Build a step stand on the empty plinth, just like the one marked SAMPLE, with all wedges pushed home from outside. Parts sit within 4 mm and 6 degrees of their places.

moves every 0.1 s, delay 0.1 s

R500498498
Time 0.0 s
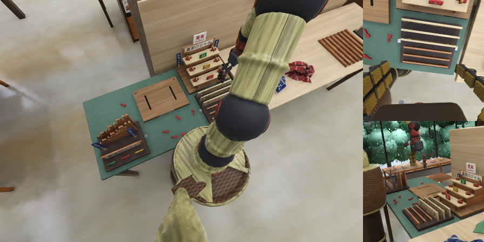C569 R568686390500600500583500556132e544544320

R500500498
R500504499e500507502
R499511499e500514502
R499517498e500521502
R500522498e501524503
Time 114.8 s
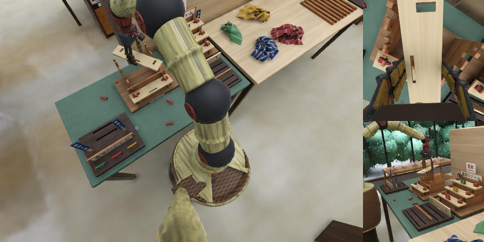C569 R433674413500600500535500594071e486559333

R508504485499457500500
R508510486499459500500
R508517487500462500500
R507526489500469500500
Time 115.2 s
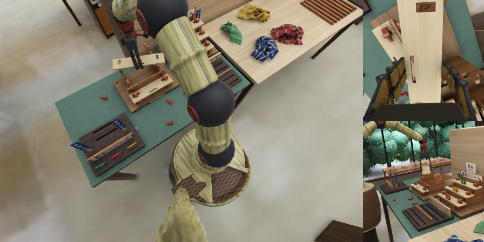C569 R436677407500600500469500595071e488557330

R505530492500477500500
R504529495500487500500
R502520498
R501508499
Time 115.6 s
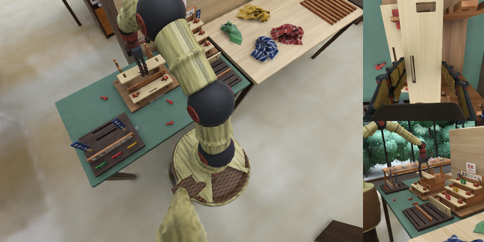C569 R437688404500600499445501583071e486560332

hold
R502498499
R502498500500499500500
hold
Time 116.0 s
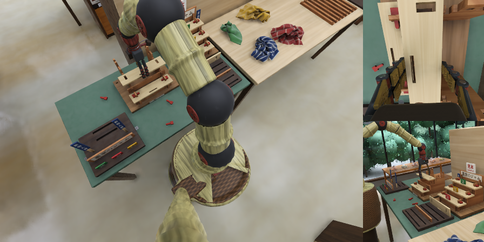C569 R437691404500600500444500583071e486561332

hold
hold
R501501498
R501504498
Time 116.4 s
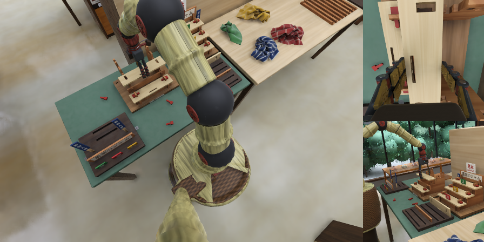C569 R437691404500600500443500582071e486561332

R501512498
R501517499
R502522499
R501520500501500501500
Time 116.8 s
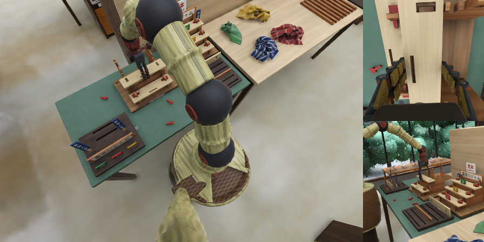C569 R437698403500600500443500582071e484565334

R502518499
R501514499
R502508499
R501502500
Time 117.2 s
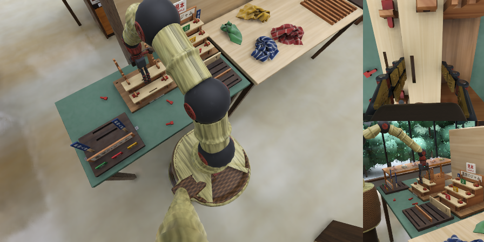C569 R437704403500600500443500582071e483568336

hold
hold
R501500500500500500515
hold
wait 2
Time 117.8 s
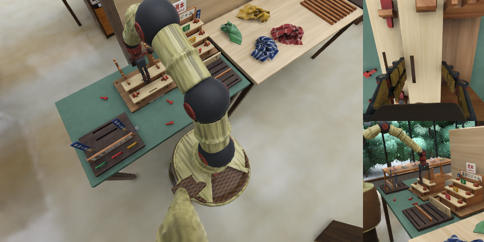C569 R437704404500600500443500582071e483568337

hold
hold
hold
hold
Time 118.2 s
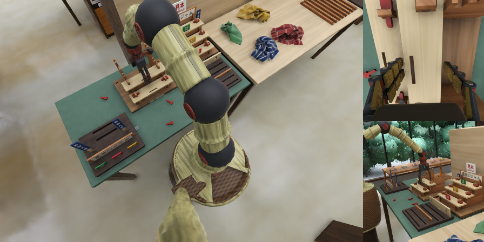C569 R437705403500600500443500582087e483568336

hold
hold
R502488499
R503479499500501500460
R508473495500505500460
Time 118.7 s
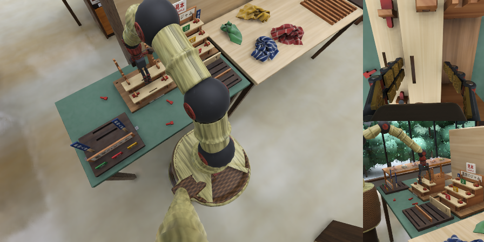C569 R437703403500600500443500583087e484566335

R516478488500511500460
R531486477500521500500
R544492467500531500500
R555499460499538500460
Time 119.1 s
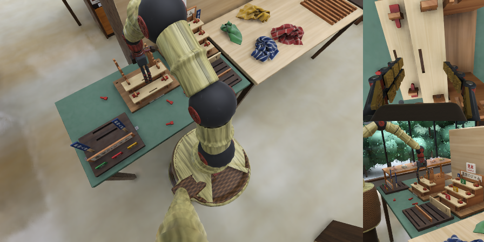C569 R445696397500600501462499592082e491557328

R558503458499541500462
R557511458499541500500
R553519461499538500500
R545530467499532499500
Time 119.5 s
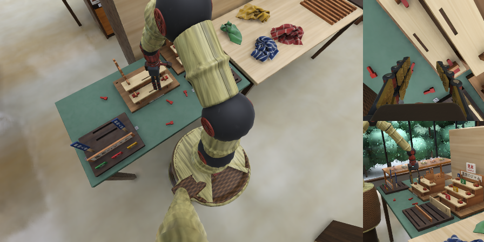C569 R464697383499600501510499599052e499551321

R536538474499526499500
R524544482499518499500
R515544488499511500500
R508535494
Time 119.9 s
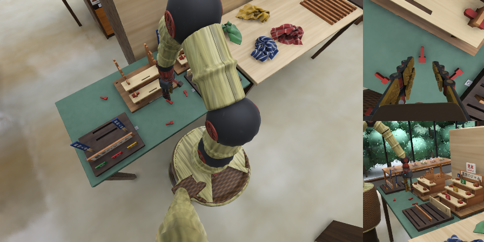C569 R478712372499600500547500589040e503554323

R504523497
R502510498501500500500
hold
hold
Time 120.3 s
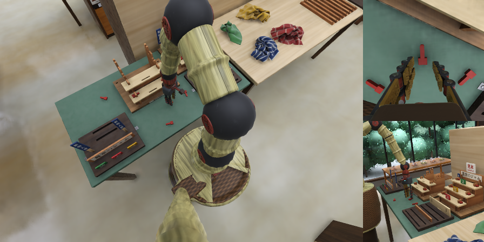C569 R481723370499600500550500586040e501560328

hold
hold
R500499500
hold
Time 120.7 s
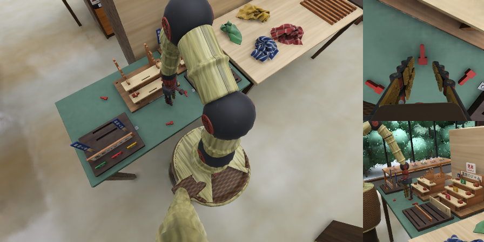C569 R481723370499600500550500586040e501560328

hold
hold
R500502499
R499507498
R499510498
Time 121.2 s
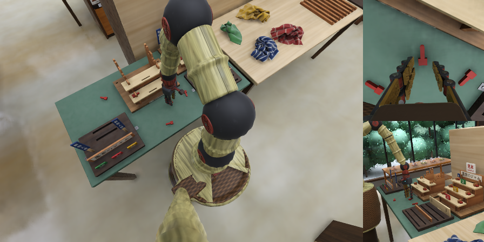C569 R480725370499600500550500587040e500561329

R500510499
R501508500500501500500
R501506499
R501503500500500500500
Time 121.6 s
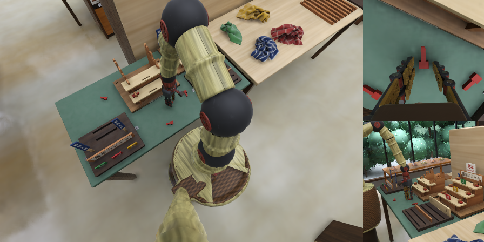C569 R480728370500600500551500586040e499564331

R501500499
hold
R501498499500500500469
hold
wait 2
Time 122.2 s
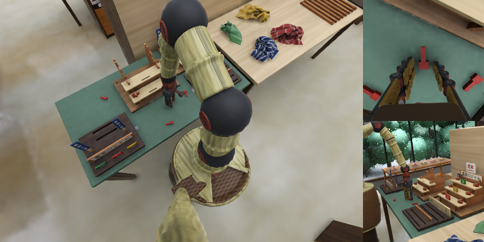C569 R480729370500600500550500586040e499565331

hold
hold
hold
hold
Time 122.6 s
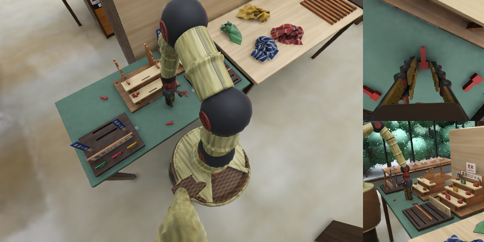C569 R480729370500600500550500586026e499565331

hold
hold
hold
hold
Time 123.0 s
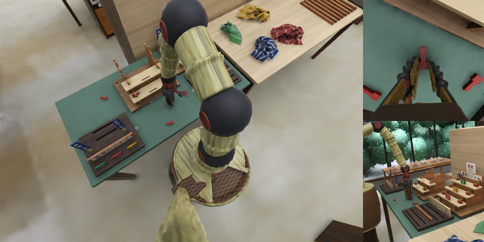C569 R480729370500600500550500586021e499565331

hold
hold
R500490500
R500479502500499500500
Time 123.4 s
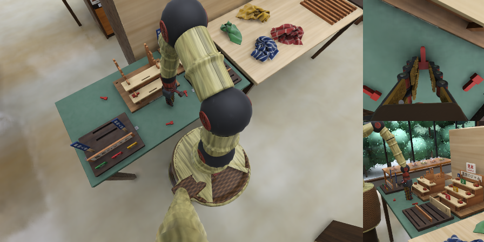C569 R480728370500600500550500586021e499564331

R499465509500495500500
R498457518500490500500
R494454533500482500500
R492457545500476500500
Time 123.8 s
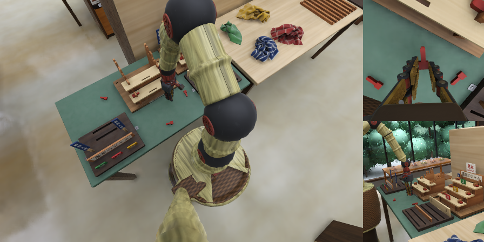C569 R479715375500600500542500591021e502558327

R490461554500471500500
R490464557500470500500
R490466557500469500500
R491467556501469500500
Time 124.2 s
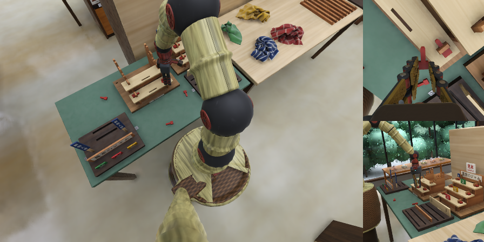C569 R475699399500600499498501600021e503555331

R491469556501468500500
R491474555501469500500
R491484549501473500500
R493495540501478500500
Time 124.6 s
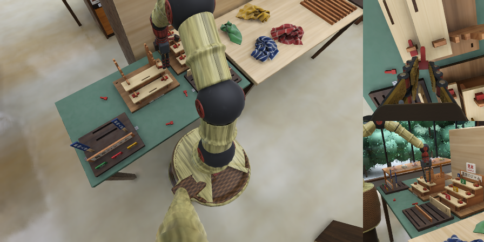C569 R471689421500600499458501591021e502560340

R495508527501484500500
R497516516501490501500
R499520505
R500516500
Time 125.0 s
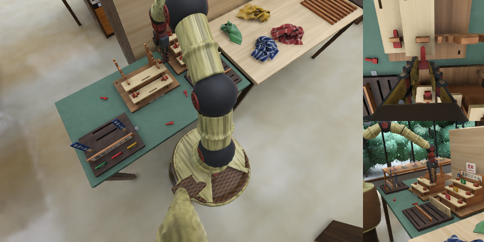C569 R470694428500600499444501583021e500567346

R500509498501500500500
hold
hold
hold
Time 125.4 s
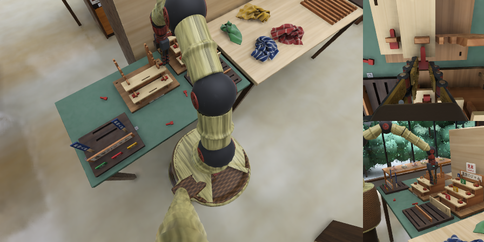C569 R470697429500600500443500582021e500568347

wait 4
R501498498
hold
hold
R500498499
hold
R499499498
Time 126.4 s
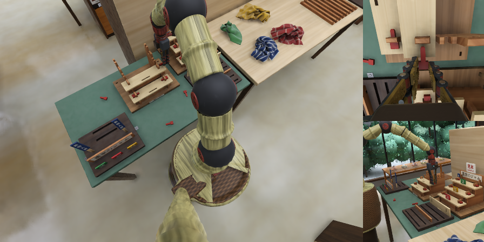C569 R470697428500600500444500583021e500568347

R497502497501500499500
R495503496
R495501495
R496499496
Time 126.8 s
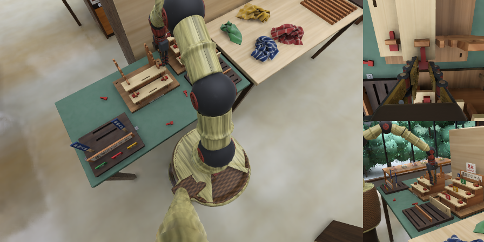C569 R468698427501600500444500583021e499569347

R498499497
hold
hold
hold
R500499499500500500511
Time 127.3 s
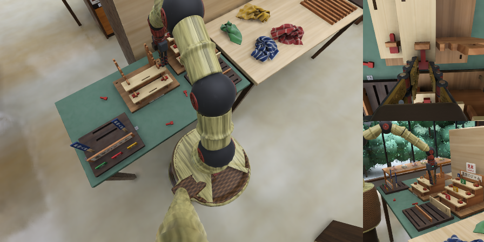C569 R467699427500600500444500583021e498569347

hold
hold
hold
hold
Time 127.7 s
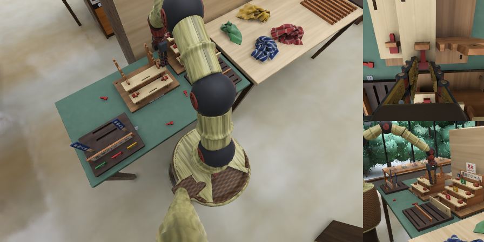C569 R467699427501600500444500583032e498569347

hold
hold
hold
R509497505
R517497509500500501500
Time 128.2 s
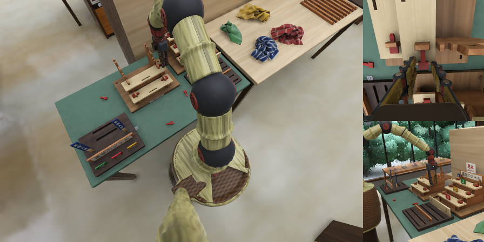C569 R468699427501600500443500583032e498569347

R520497501
R516498489
R503498483
R492498485
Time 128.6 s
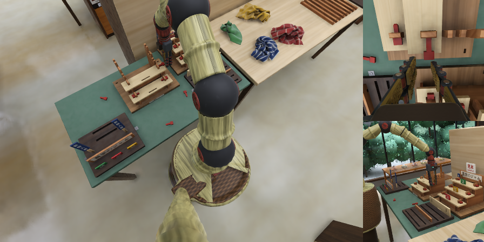C569 R474698426499600500444500583032e501567346

R484499488
R484499489
R488498491
R493498493
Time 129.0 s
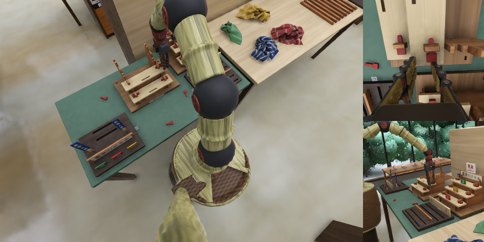C569 R469699422500600500443500583032e500566344

hold
hold
R500498499
hold
hold
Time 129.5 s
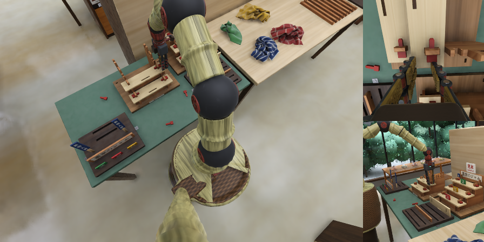C569 R467698421500600500444500583032e499565343

hold
R503491501
R505484501
R506477495500501500500
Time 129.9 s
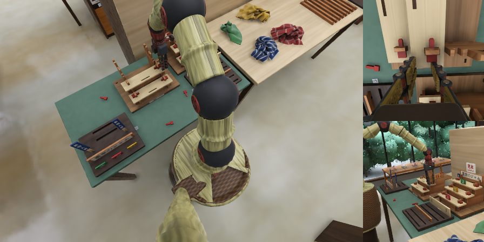C569 R468698421500600500444500583032e499565343

R505478483500502500508
R506486467500504500500
R507498452500505500500
R509510441499505500500
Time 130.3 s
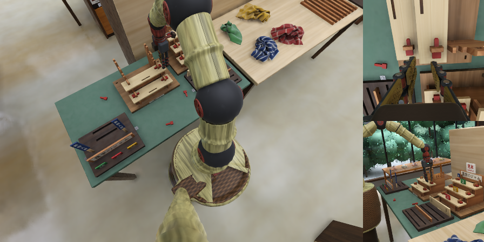C569 R470691413500600501447499585032e502556333

R510517436499506500500
R511522435499506500500
R511525436499506500500
R511526437499506500500
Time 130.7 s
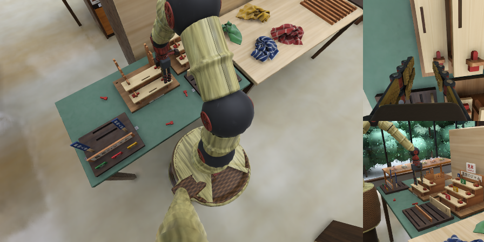C569 R473698389499600501454499589040e503551323

R511527436499506500500
R511526436499506500500
R511527437499506500500
R510526438500506500500
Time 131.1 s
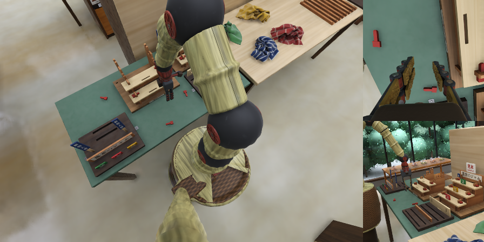C569 R477708367500600500460500592040e503550317

R510526440500506500500
R509522446499505500500
R509518455499504501500
R507513469499503501500
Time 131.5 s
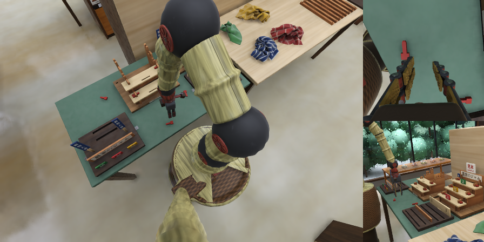C569 R481720341500600500469500595040e500553312

R505508480
R502503491499501500500
R501500496
hold
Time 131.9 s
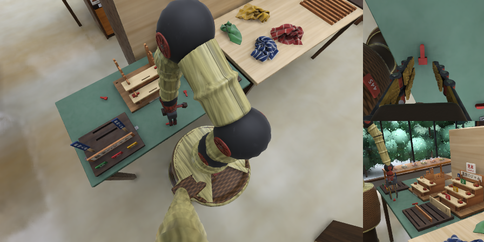C569 R482723334500600500471500596040e499554311

hold
hold
hold
hold
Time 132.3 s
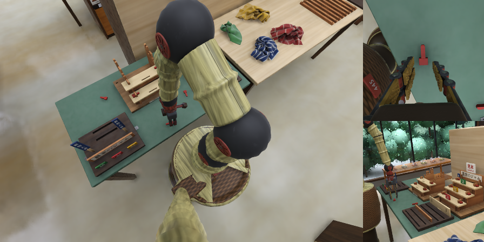C569 R482723334500600500471500596040e499554311

R502499500
hold
hold
R501499500
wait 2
R501503500
R500507499
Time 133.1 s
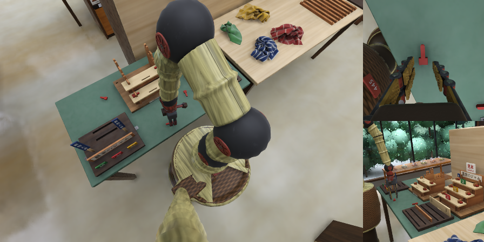C569 R482723334500600500471500596040e499554311

R500510499
R501510500
R501509500
R501506500
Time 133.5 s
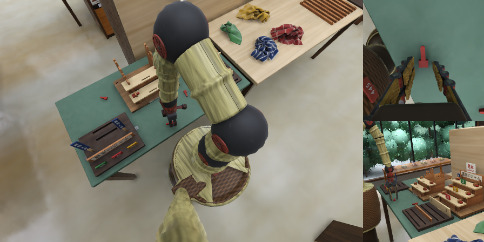C569 R482728334500600500471500596040e496558315

R501503499
hold
hold
R501498500500500500469
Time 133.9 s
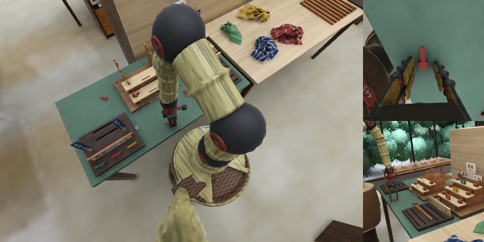C569 R482729334500600500471500596040e496559315

hold
hold
hold
hold
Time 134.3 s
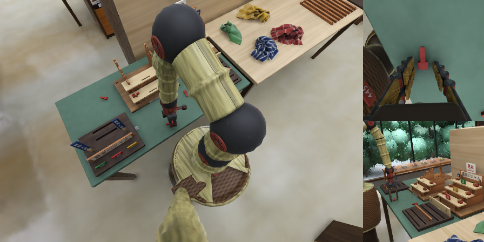C569 R482729334500600500471500596039e496558315

hold
hold
hold
hold
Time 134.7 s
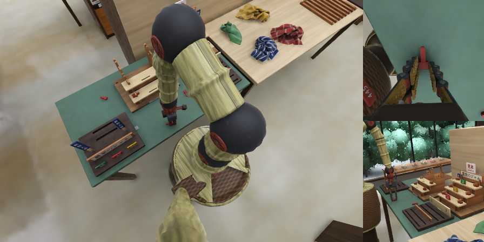C569 R482729334500600500471500596022e496558315

hold
hold
hold
hold
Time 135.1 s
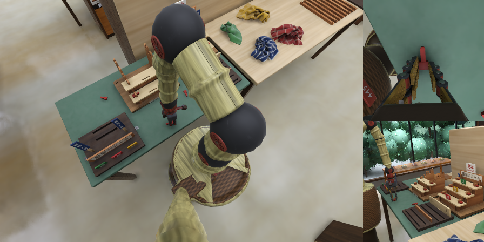C569 R482729334500600500471500596021e496558315

hold
R499491501500503500500
R494483504500507500500
R483476511500518500500
R472475517500529500500
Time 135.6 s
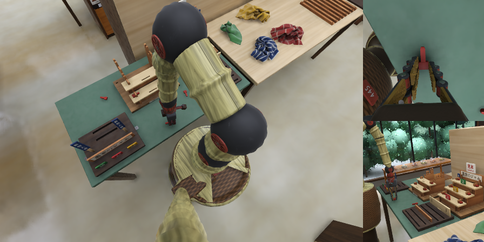C569 R480725335500600500478500597021e497555312

R462474523500538500500
R458474526500542500500
R457473527500545501500
R457474527500545501500
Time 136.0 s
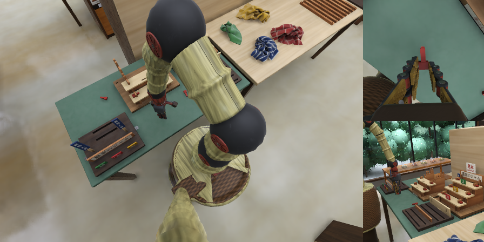C569 R465715344501600500530500596021e493552310

R457474526500545501500
R457475526500545501500
R457475526500546501500
R457475527500546501500
